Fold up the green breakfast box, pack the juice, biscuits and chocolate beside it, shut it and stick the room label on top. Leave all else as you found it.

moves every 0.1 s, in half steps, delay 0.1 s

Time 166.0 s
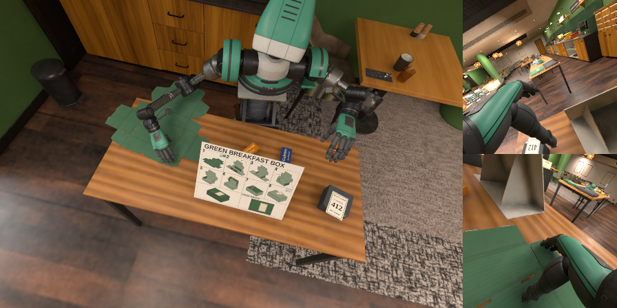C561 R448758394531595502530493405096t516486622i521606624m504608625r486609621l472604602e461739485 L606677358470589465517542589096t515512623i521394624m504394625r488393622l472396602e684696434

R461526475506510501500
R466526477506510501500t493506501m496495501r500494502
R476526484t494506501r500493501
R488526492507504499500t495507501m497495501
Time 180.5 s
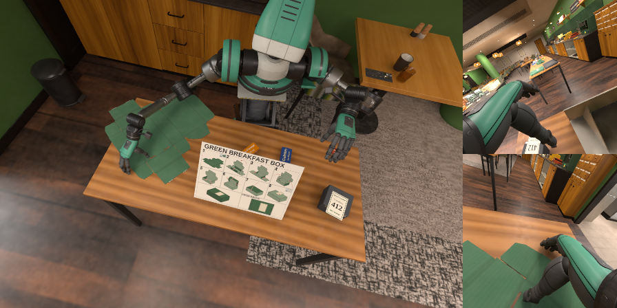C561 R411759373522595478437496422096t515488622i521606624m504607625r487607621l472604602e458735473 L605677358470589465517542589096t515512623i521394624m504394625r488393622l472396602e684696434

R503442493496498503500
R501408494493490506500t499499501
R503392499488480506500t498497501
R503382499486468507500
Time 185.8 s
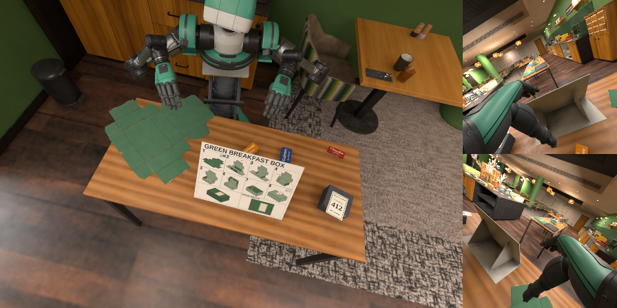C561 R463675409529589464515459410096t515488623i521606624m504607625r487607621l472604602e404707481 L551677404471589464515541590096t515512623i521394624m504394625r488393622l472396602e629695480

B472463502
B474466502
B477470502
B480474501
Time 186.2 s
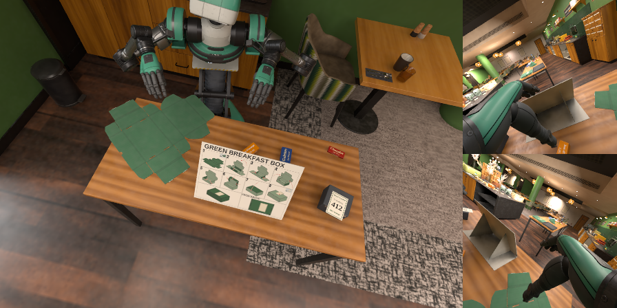C561 R448675421530589464515459410096t515488623i521606624m504607625r487607621l472604602e388707493 L536677417471589464515541590096t515512623i521394624m504394625r488393622l472396602e613695493

B483478501
B486482501
B490487501
B494492500
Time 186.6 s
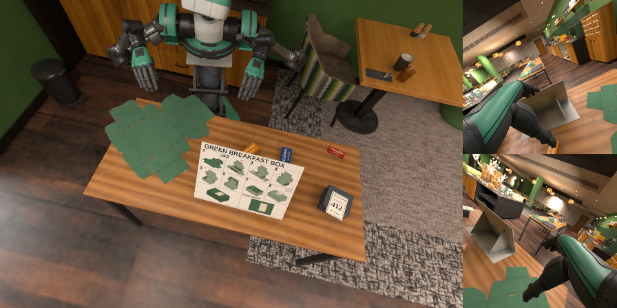C561 R440675428530589464516459410096t515488623i521606624m504607625r487607621l472604602e378707501 L527677424471589464515541590096t515512623i521394624m504394625r488393622l472396602e604695501

hold
B499498502
B498495505
B496490508
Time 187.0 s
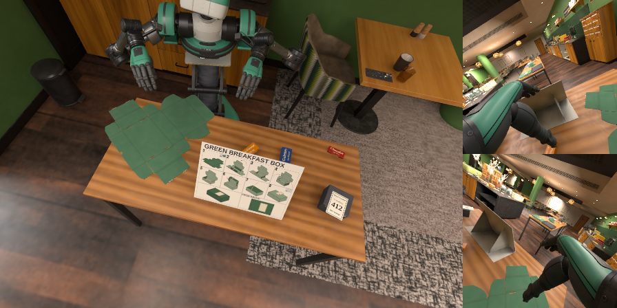C561 R439675429530589464516459410096t515488623i521606624m504607625r487607621l472604602e376707502 L527677425471589464514541590096t515512623i521394624m504394625r488393622l472396602e602695503

B494485511
B493481514
B492478517
B491475520
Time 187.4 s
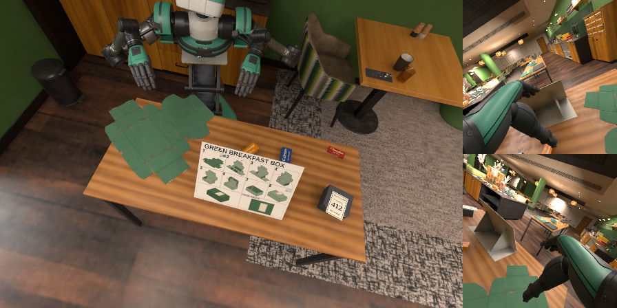C561 R437675430531589465519459411096t515488623i521606624m504607625r487607621l472604602e372707501 L525677429473589463511541590096t515512623i521394624m504394625r488393622l472396602e598695509

B490471523
B489467526
B487463529
B486460531
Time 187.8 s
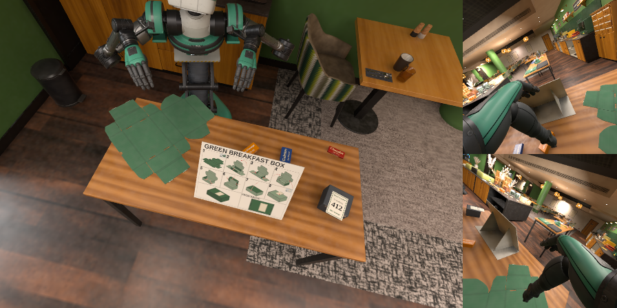C561 R434675430533589468526459413096t515488623i521606624m504607625r487607621l472604602e364707497 L522677436475589461504541591096t515512623i521394624m504394625r488393622l472396602e589695521

B485458533
B485455535
B484453537
B483451539
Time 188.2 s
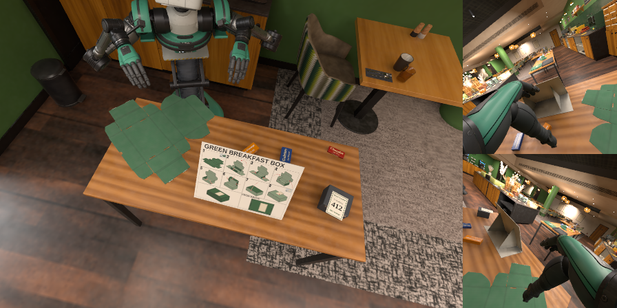C561 R429675432536589471535459416096t515488623i521606624m504607625r487607621l472604602e353707491 L515677447479589459495541591096t515512623i521394624m504394625r488393622l472396602e574695537

B483449540
B482447541
B482445542
B482444543
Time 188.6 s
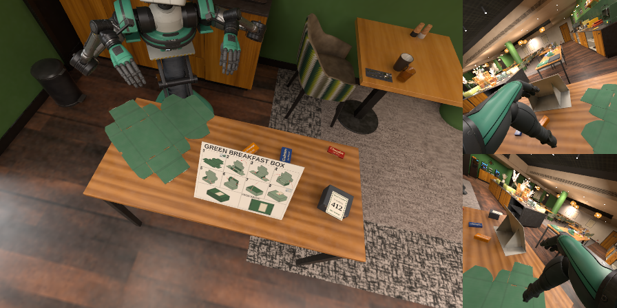C561 R423675433540589476545459421096t515488623i521606624m504607625r487607621l472604602e341707482 L507677458485589456484541590096t515512623i521394624m504394625r488393622l472396602e554695555

B482444544
B481445544
B481444544
B481444544
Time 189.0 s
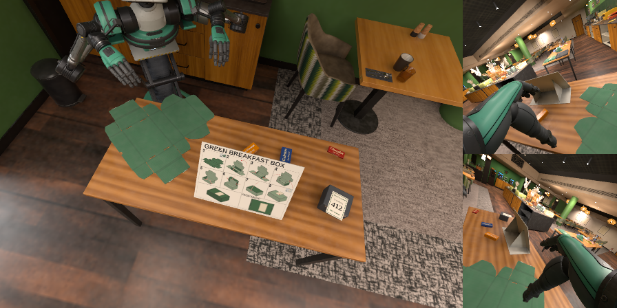C561 R417675432542589481554459426096t515488623i521606624m504607625r487607621l472604602e328707471 L497677467490589455473541587096t515512623i521394624m504394625r488393622l472396602e530695571

B482445543
B482446542
B482447541
B482449540
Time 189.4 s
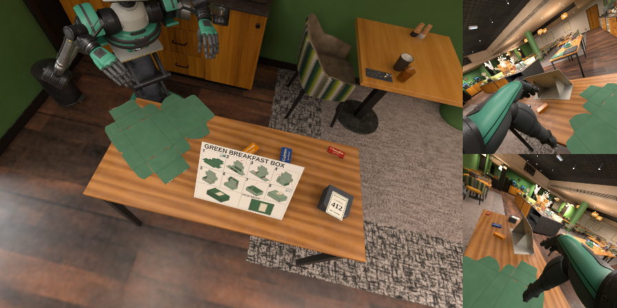C561 R410675431545589487564459435096t515488623i521606624m504607625r487607621l472604602e318707458 L484677478497589454461541582096t515512623i521394624m504394625r488393622l472396602e505695584

B483451538
B484453537
B485455535
B486458533
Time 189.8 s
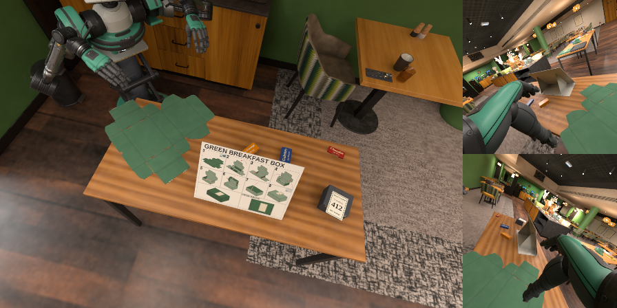C561 R404675430546589493571459443096t515488623i521606624m504607625r487607621l472604602e310707445 L473677485502589454452541577096t515512623i521394624m504394625r488393622l472396602e481695593

B487461531
B487464528
B488467525
B490471523
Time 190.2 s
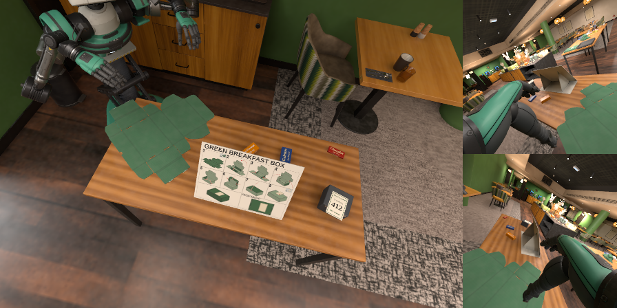C561 R400675428546589496575459449096t515488623i521606624m504607625r487607621l472604602e304707435 L464677489506589454446541573096t515512623i521394624m504394625r488393622l472396602e460695597

B491475520
B492479517
B494482514
B495486511
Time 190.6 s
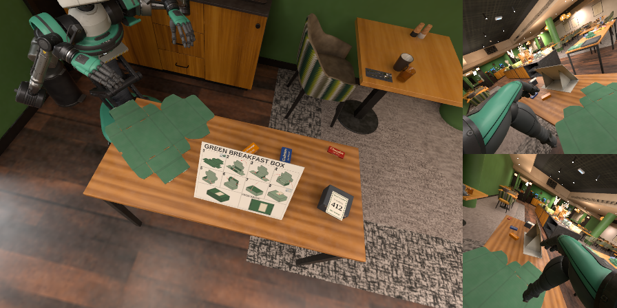C561 R397675427546589499579459454096t515488623i521606624m504607625r487607621l472604602e301707427 L457677491509589455441541569096t515512623i521394624m504394625r488393622l472396602e447695599

B496490508
hold
B499498502
B499497502
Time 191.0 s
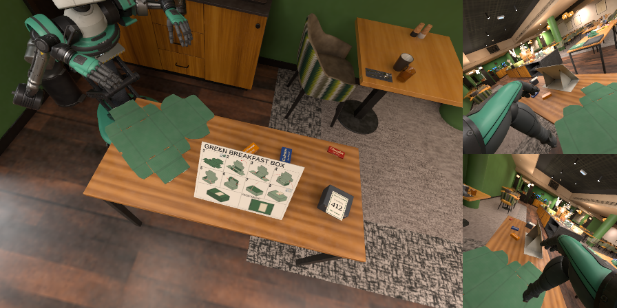C561 R396675426546589500579459455096t515488623i521606624m504607625r487607621l472604602e300707424 L455677492510589455439541568096t515512623i521394624m504394625r488393622l472396602e442695600

B499494505
B498490508
B497485512
B496482515
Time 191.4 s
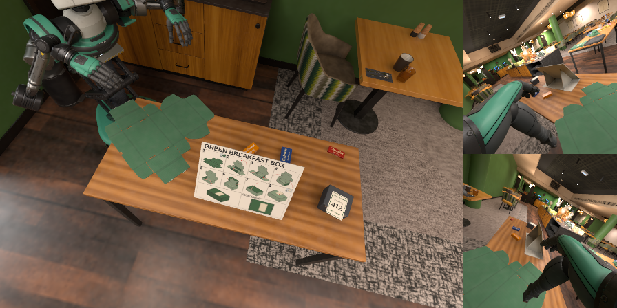C561 R397675426546589501580459457096t515488623i521606624m504607625r487607621l472604602e300707423 L454677493510589455438541567096t515512623i521394624m504394625r488393622l472396602e439695600

B496479517
B495475520
B494471523
B494468526
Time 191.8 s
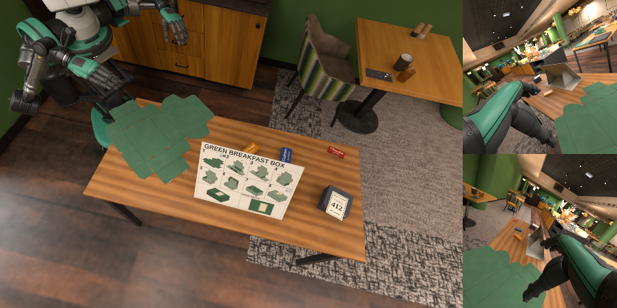C561 R396675424546589504583459462096t515488623i521606624m504607625r487607621l472604602e300707416 L449677494513589456434541563096t515512623i521394624m504394625r488393622l472396602e429695600

B493465528
B493462530
B492460533
B492457535
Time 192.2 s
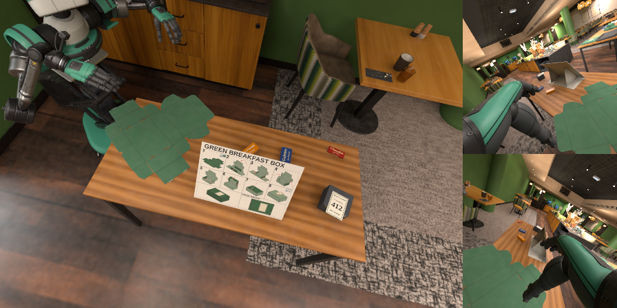C561 R394675421546589507585459468096t515488623i521606624m504607625r487607621l472604602e299707404 L442677494516589457430541558096t515512623i521394624m504394625r488393622l472396602e413695599

B491454537
B491451539
B491449542
B491447543
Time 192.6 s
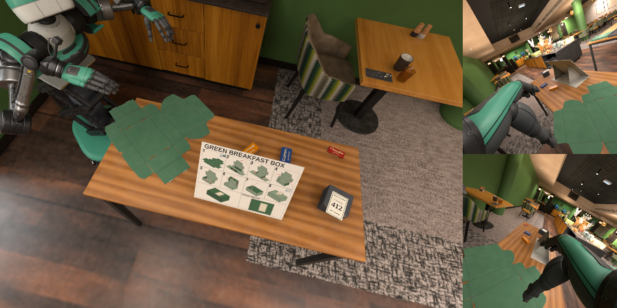C561 R393675416544589513589459479096t515488623i521606624m504607625r487607621l472604602e301707389 L431677495522589459423541549096t515512623i521394624m504394625r488393622l472396602e392695595

B490445544
B490443545
B490442547
B490441548
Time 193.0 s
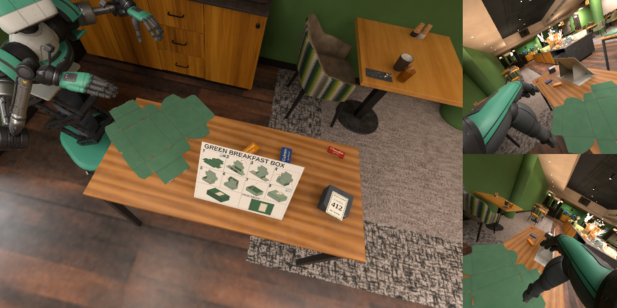C561 R393675410542589519591459491096t515488623i521606624m504607625r487607621l472604602e305707371 L420677493527589462417541538096t515512623i521394624m504394625r488393622l472396602e367695588

B489440548
B489440549
B490439550
B490439550
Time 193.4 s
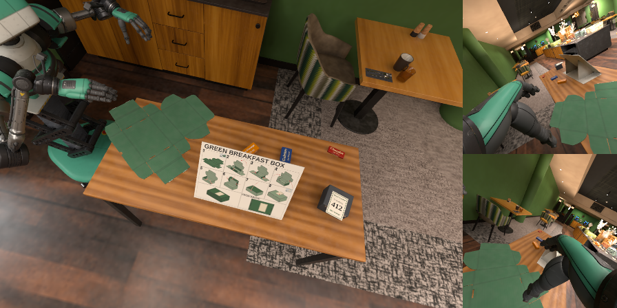C561 R393675404539589525591459505096t515488623i521606624m504607625r487607621l472604602e312707353 L407677490532589467412541525096t515512623i521394624m504394625r488393622l472396602e342695576

B489438549
B489439549
B489439549
B490440548
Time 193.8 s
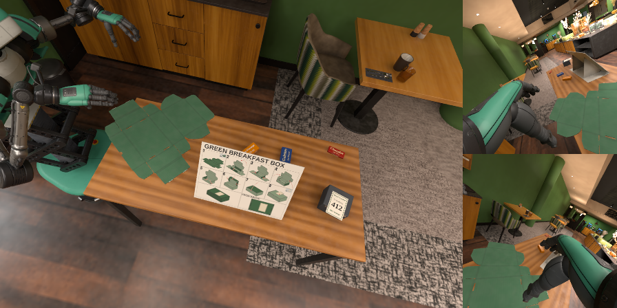C561 R394675398535589530590459517096t515488623i521606624m504607625r487607621l472604602e322707335 L397677486536589472410541513096t515512623i521394624m504394625r488393622l472396602e318695560

B490441547
B490443547
B490444546
B490445544
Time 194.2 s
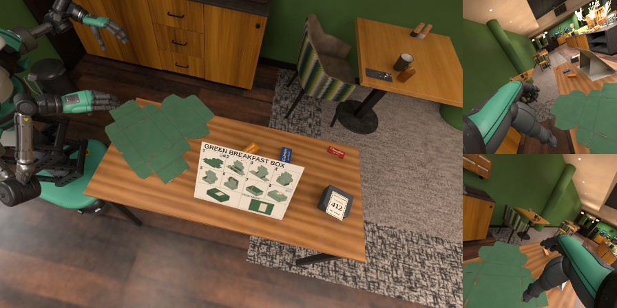C561 R397675392530589535586459531096t515488623i521606624m504607625r487607621l472604602e334707319 L385677479541589478409541499096t515512623i521394624m504394625r488393622l472396602e297695542

B490447542
B491450541
B491452539
B491454537
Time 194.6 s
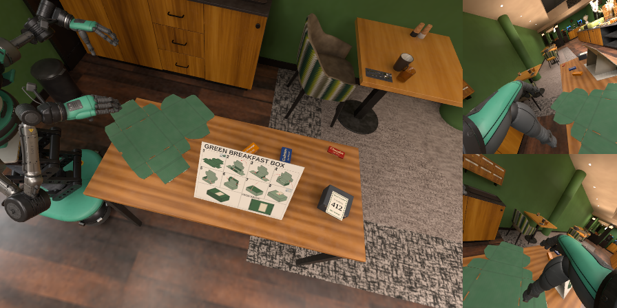C561 R399675387525589539581459542096t515488623i521606624m504607625r487607621l472604602e346707307 L377677472543589483410541487096t515512623i521394624m504394625r488393622l472396602e281695523

B492456535
B493459533
B493462531
B493466528
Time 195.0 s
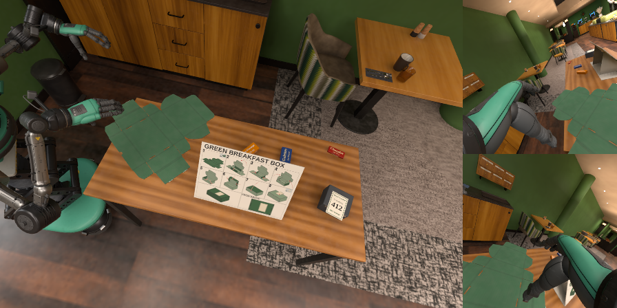C561 R402675383521589541576459550096t515488623i521606624m504607625r487607621l472604602e358707298 L371677465545589488412541478096t515512623i521394624m504394625r488393622l472396602e270695505

B494469525
B494472522
B495476520
B496479517
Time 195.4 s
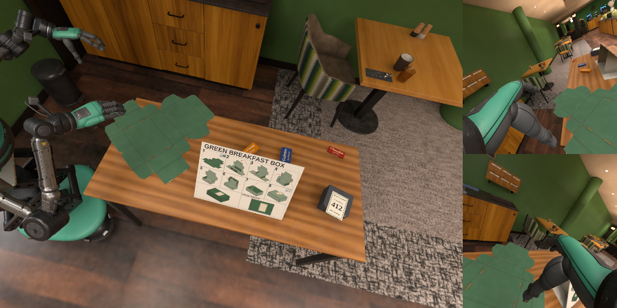C561 R404675381518589543572459555096t515488623i521606624m504607625r487607621l472604602e367707292 L367677460545589491414541471096t515512623i521394624m504394625r488393622l472396602e263695492

B496483514
B497486511
B498490508
B499494505
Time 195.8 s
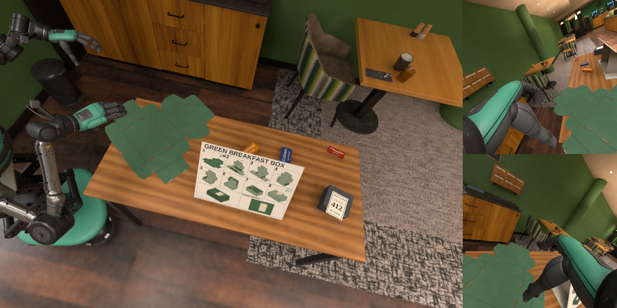C561 R405675380516589543570459558096t515488623i521606624m504607625r487607621l472604602e372707289 L365677458546589493415541468096t515512623i521394624m504394625r488393622l472396602e259695485

hold
hold
hold
hold
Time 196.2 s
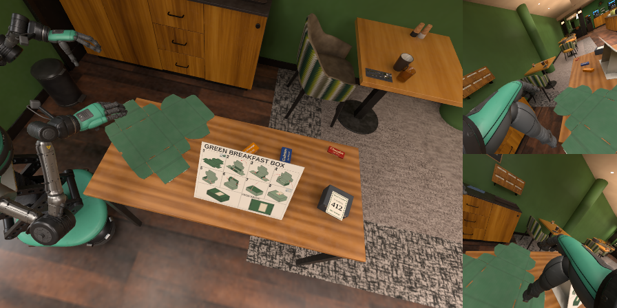C561 R405675380516589543570459559096t515488623i521606624m504607625r487607621l472604602e373707289 L364677458546589493415541467096t515512623i521394624m504394625r488393622l472396602e259695483

hold
hold
B506500500
B514499501
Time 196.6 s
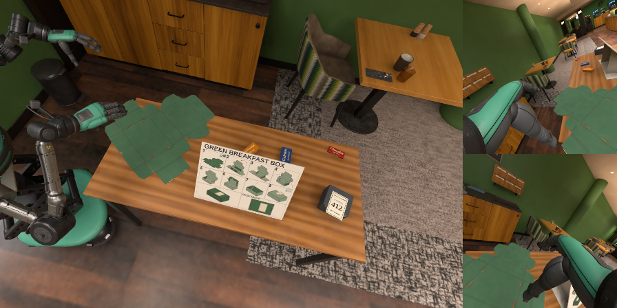C561 R405675380516589544570459559096t515488623i521606624m504607625r487607621l472604602e373707289 L364677458546589493415541467096t515512623i521394624m504394625r488393622l472396602e259695483

B521499502
B524499502
B521499501
B512499500
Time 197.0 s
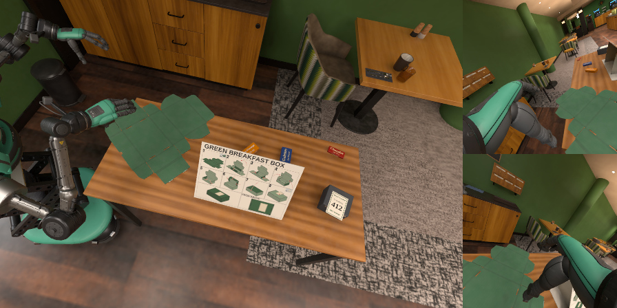C561 R414676385516589543569459559096t515488623i521606624m504607625r487607621l472604602e380707293 L373678463546589493415541467096t515512623i521394624m504394625r488393622l472396602e265695487

hold
hold
hold
hold
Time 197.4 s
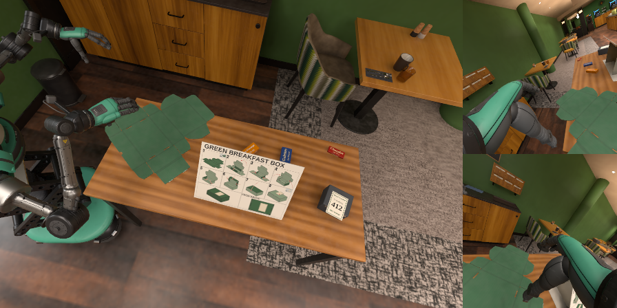C561 R414675385516589544569458559096t515488623i521606624m504607625r487607621l472604602e383707294 L373677463546589494415542467096t515512623i521394624m504394625r488393622l472396602e268695488

hold
hold
hold
hold
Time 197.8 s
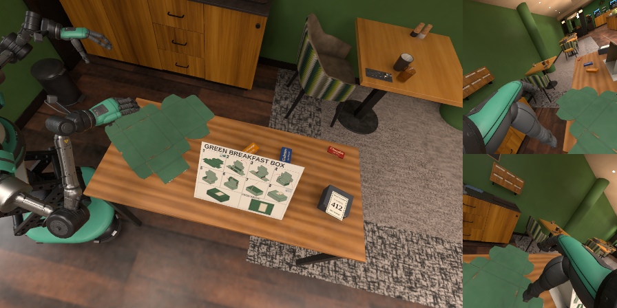C561 R415675386516589543569459559096t515488623i521606624m504607625r487607621l472604602e383707294 L374678463546589493415541467096t515512623i521394624m504394625r488393622l472396602e268695488

hold
hold
R544538505497500501500 L539538479495498506500
R588576511 L576576457490496513500
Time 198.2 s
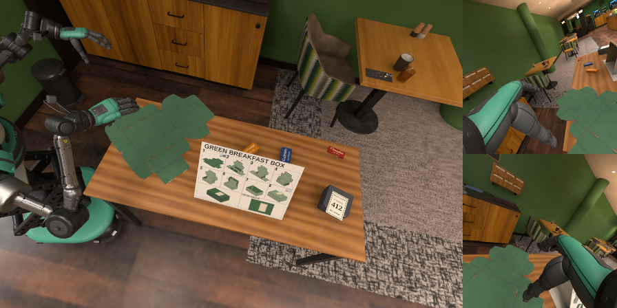C561 R415676386516589543569459559096t515488623i521606624m504607625r487607621l472604602e383707294 L374678463546589493415541466096t515512623i521394624m504394625r488393622l472396602e268695488

R609596514496498503500 L595592445489496515500
R609594514495498502500 L595590445489498515500
R604590514496500500500 L590590446489498515500
R602590513496500500500 L588590446490496513500
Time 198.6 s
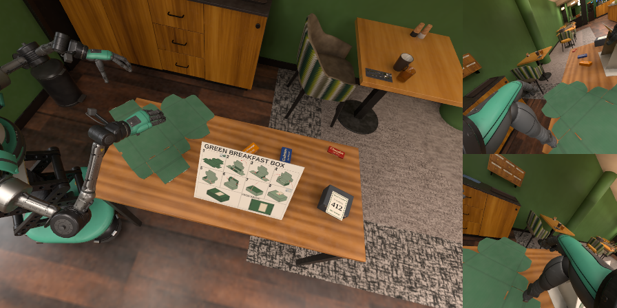C561 R438695389514590540569462561096t515488623i521606624m504607625r487607621l472604602e382714296 L394698451535593486412527462096t515512623i521394624m504394625r488393622l472396602e285701483

R605592512496500500500 L588590446490496513500e578518453
R605594512496500500500 L590590446489496515500
R604594514496500500500 L592590446489496515500
R599592516 L588592449490496513500
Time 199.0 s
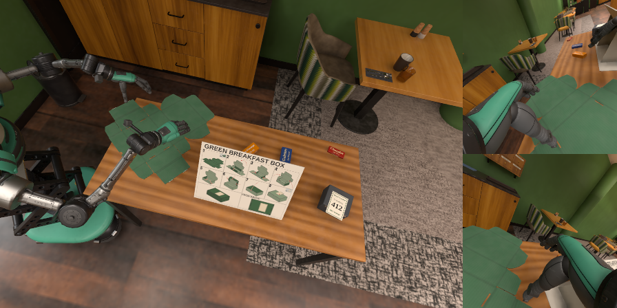C561 R461715392512592538569465563096t515488623i521606624m504607625r487607621l472604602e383717305 L413718439525595479411514458096t515512623i521394624m504394625r488393622l472396602e302706473

R582592519498500499500 L575594463493496510500
R562592523498500499500 L560594480495496506500
R539588525 L542592500496498503500
R520580527 L527582513e508520479
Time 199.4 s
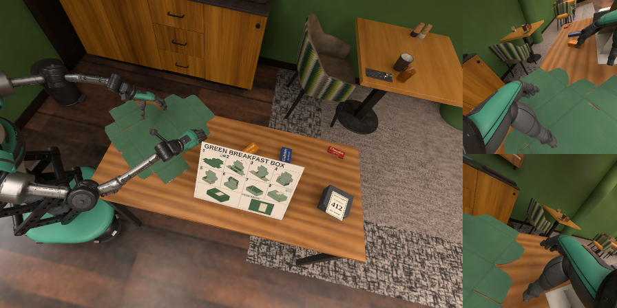C561 R477735396511592536569467564096t515488623i521606624m504607625r487607621l472604602e385716319 L428738432518595475411505455096t515512623i521394624m504394625r488393622l472396602e315710459

R507550517 L512550512
R502516505 L504516506
hold
L498498499
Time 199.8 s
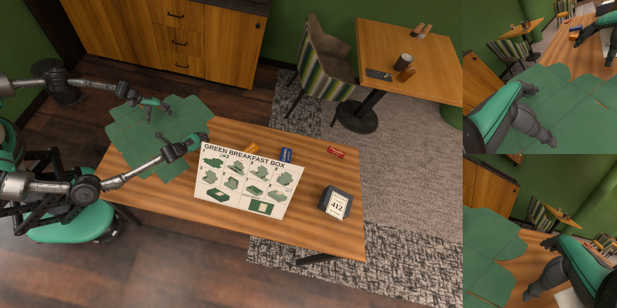C561 R479744399512592536569466563096t515488623i521606624m504607625r487607621l472604602e384718325 L430747434518595475411505455096t515512623i521394624m504394625r488393622l472396602e316713456

hold
hold
R498498499 L501498498
R498496495 L500496496
hold
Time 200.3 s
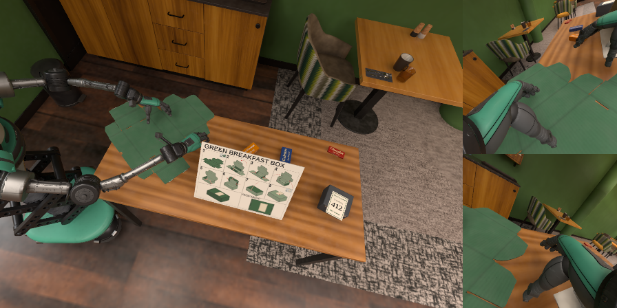C561 R479744399512592536569466563096t515488623i521606624m504607625r487607621l472604602e384718325 L430747434518595475411505455096t515512623i521394624m504394625r488393622l472396602e316713456

hold
hold
R498522504 L501526503
R499544506 L502552501
